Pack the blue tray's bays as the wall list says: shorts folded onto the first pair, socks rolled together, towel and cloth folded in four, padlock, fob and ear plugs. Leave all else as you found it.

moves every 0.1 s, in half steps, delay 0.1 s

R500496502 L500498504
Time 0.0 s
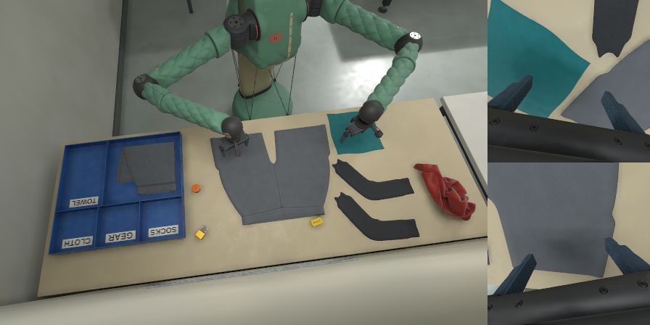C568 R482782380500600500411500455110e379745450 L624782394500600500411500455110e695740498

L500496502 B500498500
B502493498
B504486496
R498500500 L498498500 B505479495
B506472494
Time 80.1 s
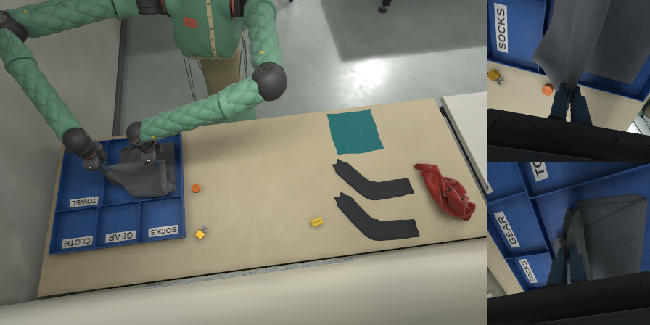C568 R343761350501599486489514598007e278668461 L399761356501599487489513599008e517667390

hold
L502496504498500500500
hold
hold
hold
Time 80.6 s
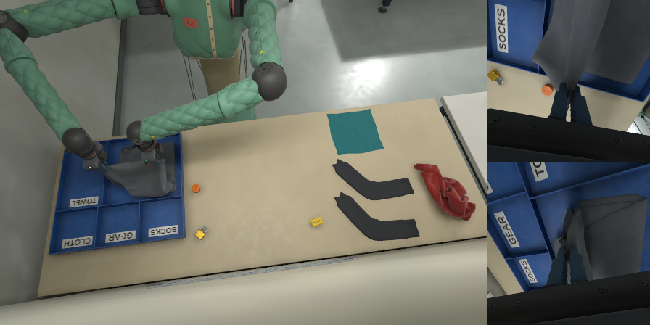C568 R343761350501599486489514598007e278668461 L399761357501599486489514598008e517667390

hold
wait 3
R502484502 L502486502
R502474500502500500500e511492486 L502474500502498500500
R502462498 L504460498504498500500
R504452494504498502500 L506454494504500500500
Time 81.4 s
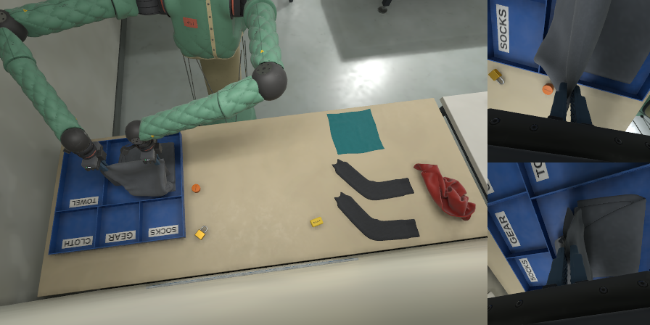C568 R343759350502599487490513599007e278667461 L399758356501599487489513598008e517666390

R504450492 L506450490504500500500
R504452490504500502500 L504452490504500502500
R502454488506500502500 L504454488504500502500e488494500
R503454486 L503456486504500500500
R503454482502500500500 L503454482504500500500
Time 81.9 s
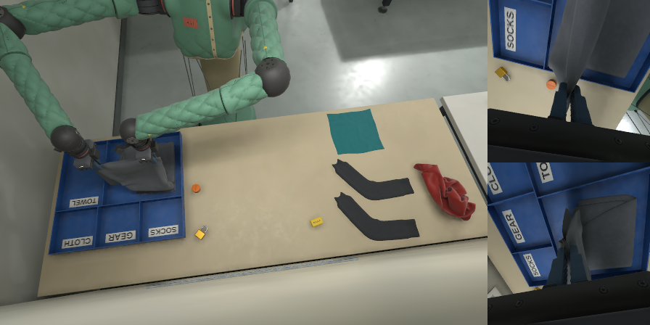C568 R343747347501600491489509599007e281663460 L400747353501600491489509599008e519662391

R503456478502500500500 L505454480
R505454474e531486463 L507454474
R507458472 L507458472
R505476480496500500500 L505478480496500500500
R502498492492500500500 L504500492492500498500
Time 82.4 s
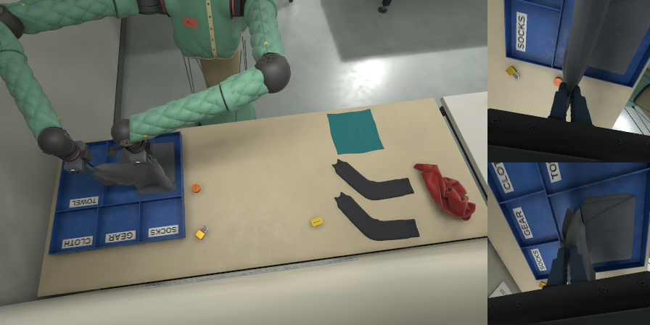C568 R344735340501600493489507599007e285658455 L400735346500600493489507599008e519659392

R500518506488500500500 L500518506488500498500
R499528516486500499500 L499526518486500499500e484504499
R499522530484500499500 L501522528484498499500
R499510540484500499500 L499512538484500499500
R498506546484500499500 L500508546486500499500
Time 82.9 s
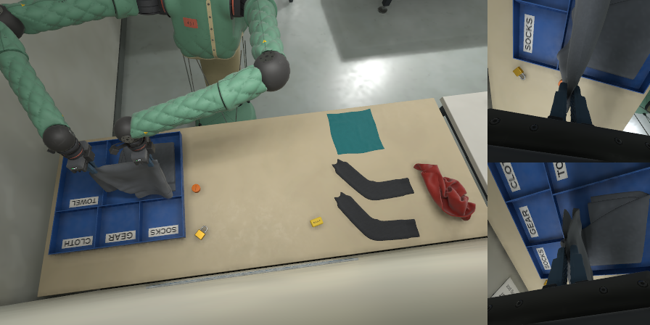C568 R344741342502598482489518598007e280661461 L400740348502598482489518598008e518656393

R498508546486500501500e475516533 L500508548486500499500
R498512544488500500500e479516529 L498510544486500499500
R499512540490498498500e481518527 L499514540490500498500
R497518540490500498500e481522527 L499518538492500498500
R497518536490500500500e483520525 L497516536492500498500
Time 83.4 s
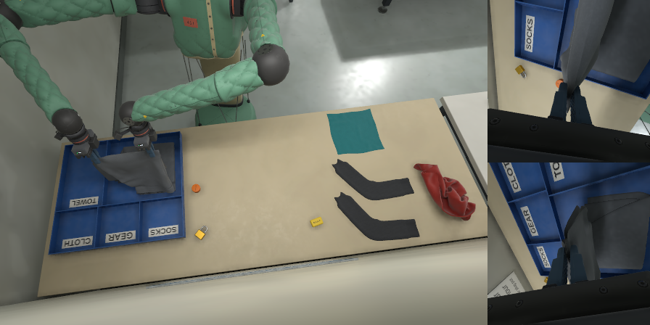C568 R343744354503595470489530595007e272665473 L399744360503595470490530595008e517652394

R497516534492500500500e487516520 L499516536492500498500
R499512530494500498500 L501514532492500500500
R501508524496500500500 L501510524494498500500
R503506516496500500500 L501506516
R502502508 L502502508498500500500
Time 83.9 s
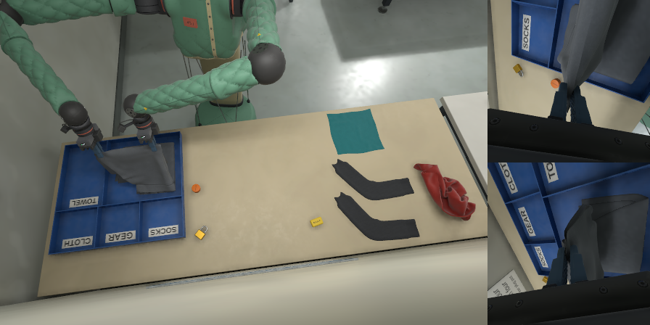C568 R342749362504593464490536593007e267669482 L398749368504593463490537592008e514652394

hold
hold
hold
hold
L502496504
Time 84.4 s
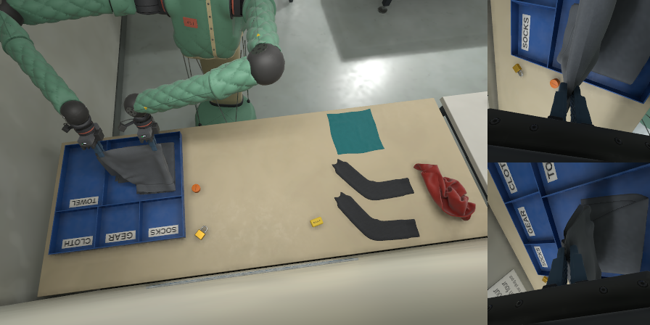C568 R342750362504593463490537592007e267669483 L398750369504593463490537592008e514652394

hold
hold
hold
hold
hold
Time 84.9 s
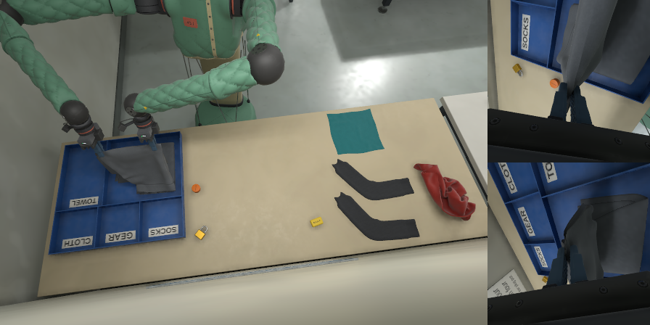C568 R342750362504593463490537592007e266669483 L398750369504593463490537592008e514652394

hold
hold
R502502492 L504502492
R503508480 L505508480e488516494
R505518470 L507518470
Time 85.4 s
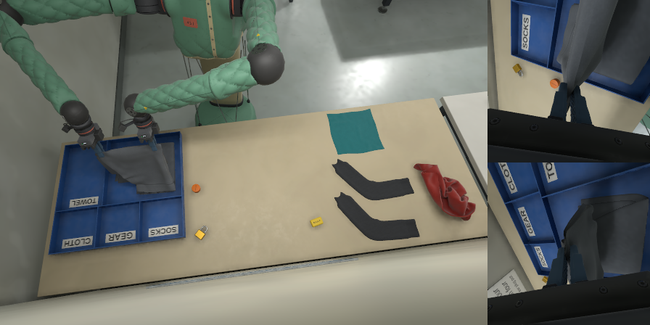C568 R342750362504593463490537592007e267669482 L398750368504593463490538592008e514652394

R507526468 L507526468
R505534476 L507536476
R503538486 L505538486
R502532500496500500500 L502534500496500500500
R501528516494500500500e502514494 L501530516494500498500e476522493
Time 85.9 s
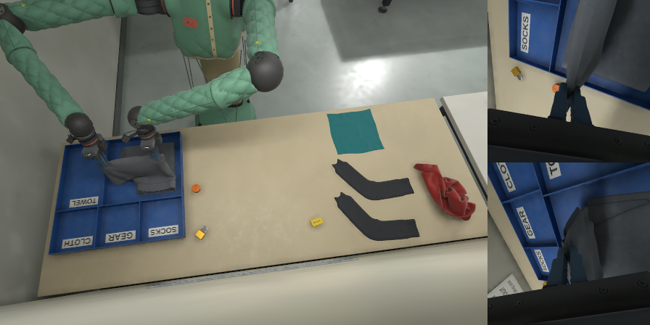C568 R342759354504593463490537592007e270672474 L399759360504593463490537592008e513658392

R497524532492500500500 L499526534494500498500e472512497
R498522544492500500500 L498522544492500500500
R498524546492500500500 L498522544492500500500
R499526540492500500500e485534523 L499526540494500498500
R499528534494500500500e483544525 L499530536494500498500
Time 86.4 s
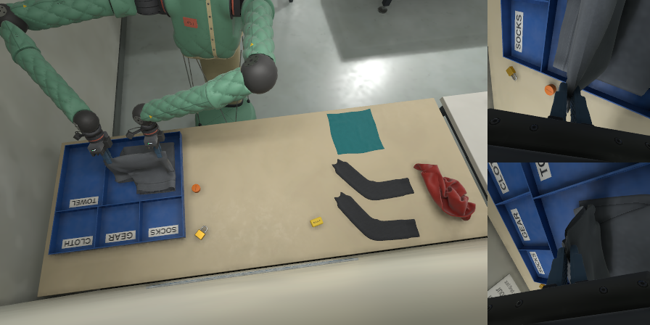C568 R341767362504590457490543590007e266676481 L398767369504590457490543590007e509660391

R497528532494500500500 L497530534492500500500
R497530534492500498500 L497528534492500500500
R499530536492500498500 L499530534492500498500
R499532536492500500500 L501532536494500498500
R499528532492500500500 L499530534494500500500
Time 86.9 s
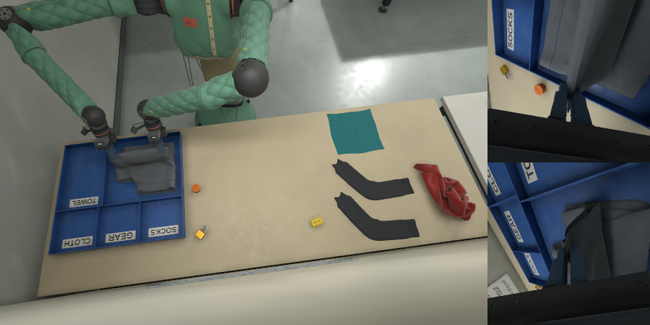C568 R340777372505587452491548587007e262685490 L397777378505587451491549587007e502664391

R499530534492500500500 L499530532492500500500e462524499
R499530534492500500500 L499530534492500498500
R497530536492500498500 L499530536492500498500
R497528534492500498500e495516518 L499530534492500498500
R497530534492500500500e496512512 L499530534492500498500
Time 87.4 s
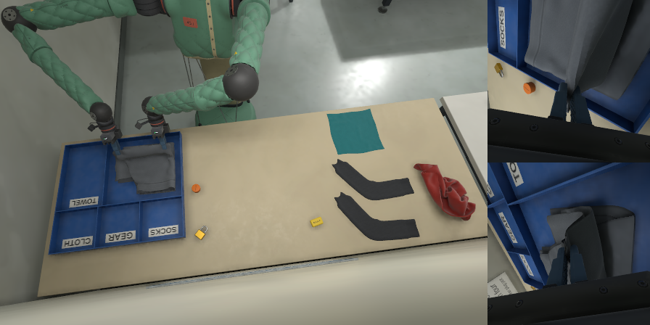C568 R340786381506584446491555583007e259692498 L396786387506584446491555583007e494669390

R499528534492500500500 L499528534492500500500
R499528534492500498500e495528526 L499528536492500500500
R499528536492500498500e495536530 L499528536492500498500
R499526534492500500500 L499526532492498498500
R497520528492500500500 L499520528492500498500
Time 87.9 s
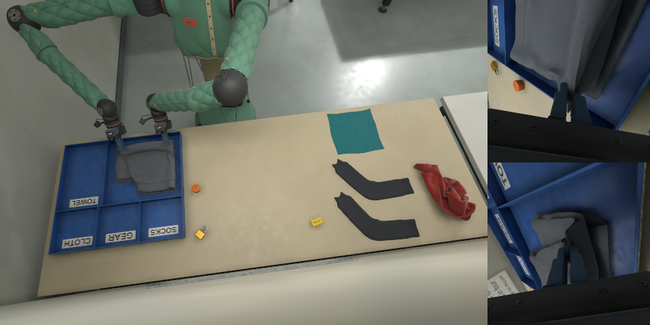C568 R339795390507580440492560579007e257698507 L395795396506580440492561579007e485675391

R499516520494500500500 L501516522494500498500
R501510516496500500500 L501510514496500500500
R502502508 L502504506
R502498504498500500500
hold
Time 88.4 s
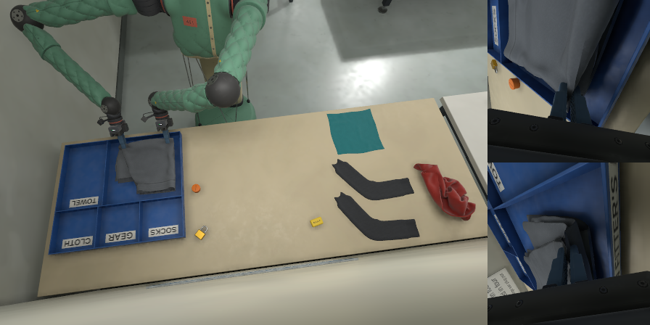C568 R338799395507577436492564576007e256700511 L394799401507577436492564576007e480679391

hold
R502502500 L502502502
R502506500 L504506502
L504506502
R502498502
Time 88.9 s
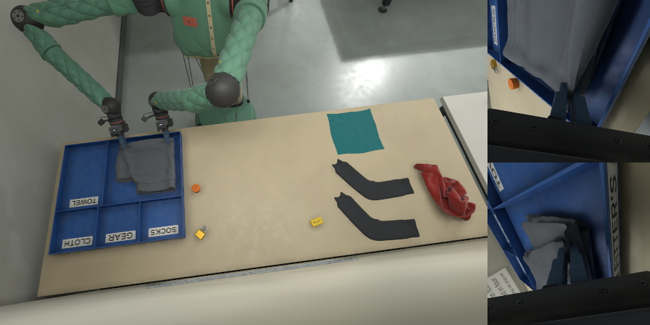C568 R338800395507576436492564576007e256700511 L394800401507577436492564576008e479680391

hold
hold
R500498500500500500528 L502500502500500500526
hold
hold
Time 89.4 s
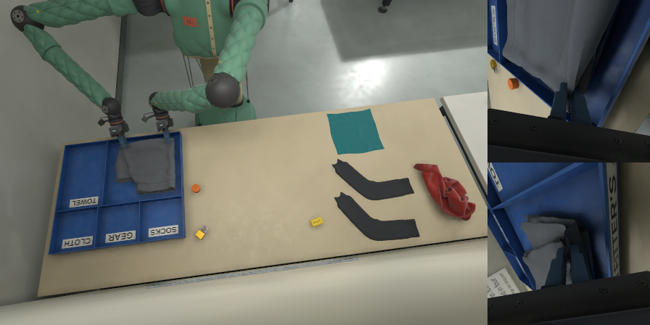C568 R338800395507577436492564576020e256700511 L394800401506576436492565576008e479680391

hold
hold
hold
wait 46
R501482518 L501482518
R499466534 L499466532e484484507
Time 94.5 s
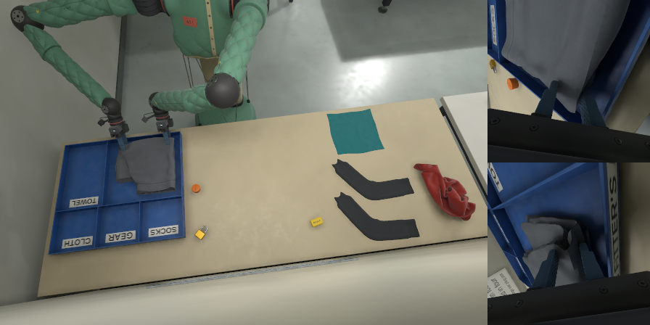C568 R338800395507577436492564576035e256701511 L394800401507577436492564576034e479680391

R499448540502498502500 L497450538502498502500e494474504
R501440532506496504500 L499442534506494504500e512476500
R507442514512492506500 L509442520512488508500e534482495
R512446500518490509500 L516446505518482513500e560490490
R518450489520488511500 L524452497521482515500e570494489
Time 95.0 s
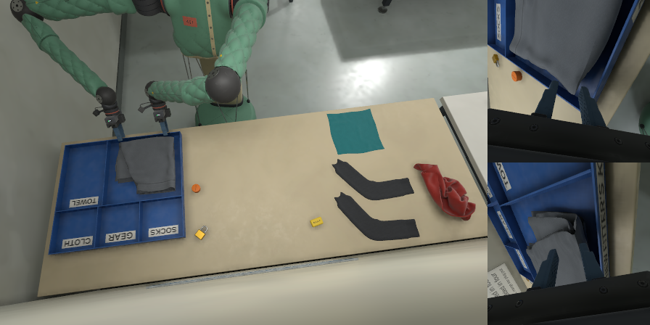C568 R338788402507580440488560579035e255697521 L394788409507580440486560579034e482673392

R522454487522486511500 L526454497520482513500
R522454489520488509500 L528454499518480513500
R522454491518486509500 L530454499518478513500
R522456489516484509500e510474446 L530452497514478511500
R523458485514484507500e512472444 L534452493512474510500
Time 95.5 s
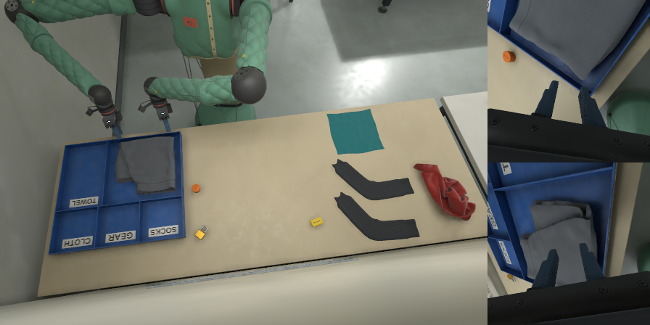C568 R342775399505590457473543586035e256693511 L401775408505590458464541583034e503671389

R525460483512484506500e512476448 L538454489510472510500
R527462481510484508500e512478448 L539456485510472510500
R529460479510482508500 L541452482510474510500
R531462479512482506500 L545454480510474510500e566494506
R531464477512484506500 L549454478510472510500e568490510
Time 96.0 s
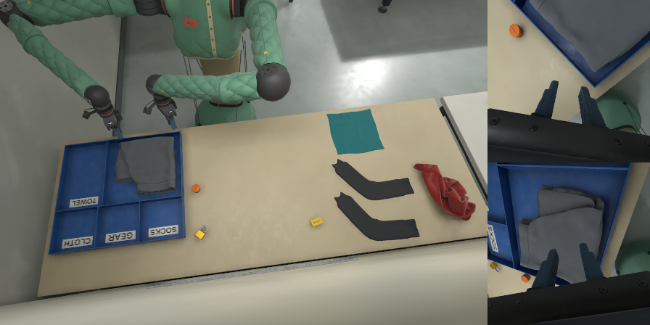C568 R349765394505595469456530585035e259685498 L411763404506595469440528575034e523668390

R533466475510484508500 L549456476510472508500
R535468473510482508500 L553456472512472510500
R535468473512484506500 L553458470510472510500
R533472473510484506500 L553462472508474508500
R529478477508486506500 L545466476508480506500
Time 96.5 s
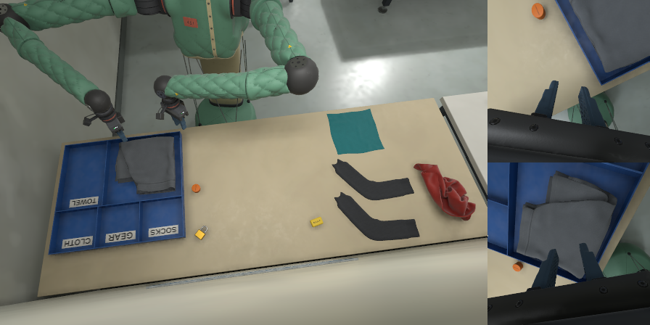C568 R358756386503598481441518579035e266678481 L424751396504598480420515558034e544666394

R521484485506490504500 L535474483506484506500
R516488489504494502500 L524480487504490504500
R508492496 L512490496502496502500
L504496500500498500500
Le494502496
